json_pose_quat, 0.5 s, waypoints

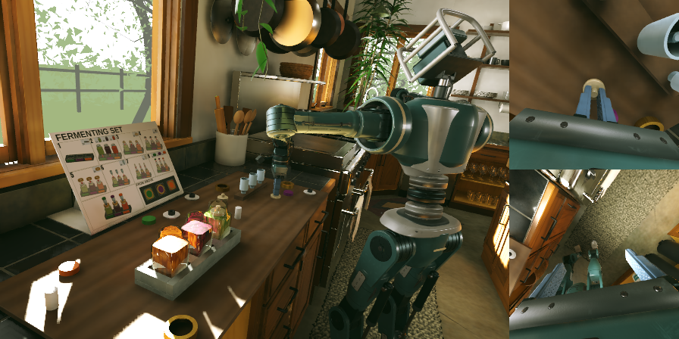R 364 -202 254, 0 0 -100, 0 -100 0, 110. L 355 374 38, 0 0 -100, 93 -37 0, 12. Base. Camera -686 1010 476, 86 -43 -28, -42 -90 11
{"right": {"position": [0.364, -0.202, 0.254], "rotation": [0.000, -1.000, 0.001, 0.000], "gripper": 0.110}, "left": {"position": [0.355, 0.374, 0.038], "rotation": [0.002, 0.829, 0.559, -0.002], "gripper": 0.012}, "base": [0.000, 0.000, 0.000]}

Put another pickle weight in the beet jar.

{"left": {"position": [0.329, 0.407, 0.079], "rotation": [0.001, 0.829, 0.559, -0.001], "gripper": 0.006}}
